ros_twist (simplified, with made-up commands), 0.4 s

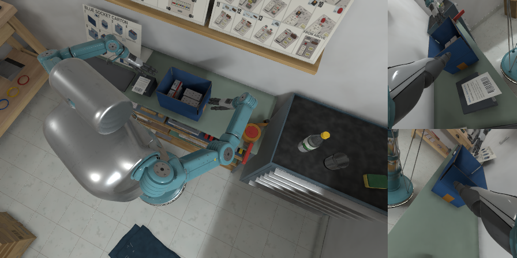R 521 -154 998, 1 -9 -100, -14 99 -9, 30, tips 56 104 74, 27 144 97, 4 153 102. L 342 366 1032, -2 9 -100, -57 81 8, 29, tips 55 -104 74, 27 -143 97, 5 -154 102. Base. Camera 63 -387 2072, 23 25 -94, 71 -70 -1

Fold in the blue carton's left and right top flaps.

right_twist: {linear: {x: 0.000, y: 0.000, z: 0.000}, angular: {x: 0.00, y: 0.00, z: 0.00}}
right_gripper: {position: 0.030}
right_thumb: {thumb_x: 0.000, thumb_y: 0.000, thumb_z: 0.000}
right_index: {index_x: 0.000, index_y: 0.000, index_z: 0.000}
right_middle: {middle_x: 0.000, middle_y: 0.000, middle_z: 0.000}
left_twist: {linear: {x: -0.014, y: -0.006, z: 0.002}, angular: {x: -0.02, y: 0.05, z: -0.11}}
left_gripper: {position: 0.030}
left_thumb: {thumb_x: 0.000, thumb_y: 0.000, thumb_z: 0.000}
left_index: {index_x: 0.000, index_y: 0.000, index_z: 0.000}
left_middle: {middle_x: 0.000, middle_y: 0.000, middle_z: 0.000}
cmd_vel: {linear: {x: 0.000, y: 0.000}, angular: {z: 0.000}}
